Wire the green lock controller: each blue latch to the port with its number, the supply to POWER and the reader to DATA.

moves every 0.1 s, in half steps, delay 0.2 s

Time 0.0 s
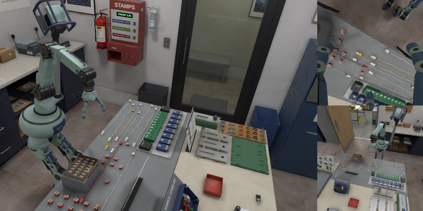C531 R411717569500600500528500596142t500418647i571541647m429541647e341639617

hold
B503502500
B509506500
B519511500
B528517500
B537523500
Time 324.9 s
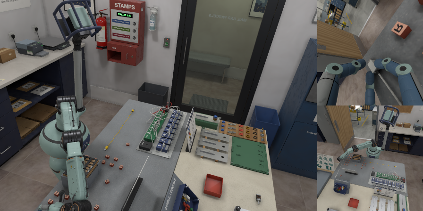C531 R382781426415550515549587491017t500483645i514507645m485508645e408714490

hold
R499504498t500503501
Rt500505497i490497496m510497496
R500502500t500514492i479491489m520491489
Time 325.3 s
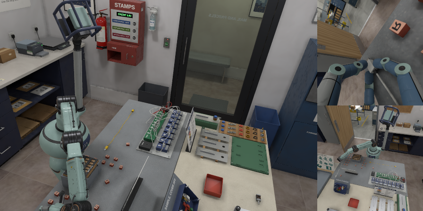C531 R382781426415550515549587491015t500486646i515506646m485507646e408715490

R500494500t500519487i471486480m529486480
R500480500m528487480
R500468500t500511493i472489481
R500462500m528489481
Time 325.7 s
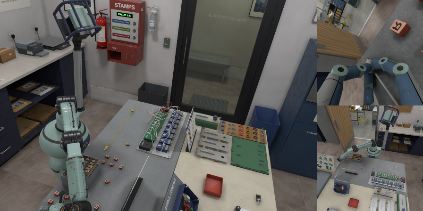C531 R382781426415550515549587491005t500495641i513503644m487503644e408715490

R500458500
R500460500
R498476501
hold
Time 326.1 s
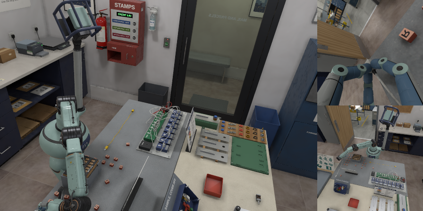C531 R382772426415550515549587491005t500495641i512502644m487503644e408708491

R500500500
Ri472490480m529490480
hold
R503492503
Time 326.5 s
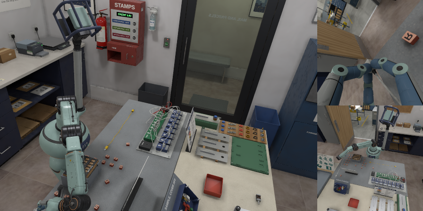C531 R382770426415550515549587491005t500495641i512502644m487503644e408705491

R508484506
R512474508
R516466510
R523458512501500502500
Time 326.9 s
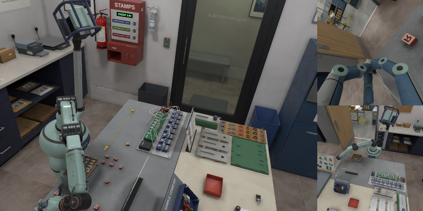C531 R384767427415550515549587491005t500495641i512502644m487503644e408702492

R529450510501500504500
R533442509501496507500
R538436508501492507500t500510494i471491480m530491480
R543430508501488507500
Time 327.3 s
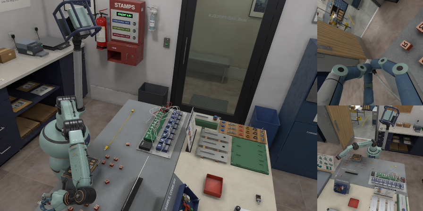C531 R389756429413548514547588492005t500495641i512502644m487503644e412696494

R546426506501484510500
R551422502499478511500
R557418500500472513500
R560420497499468514500
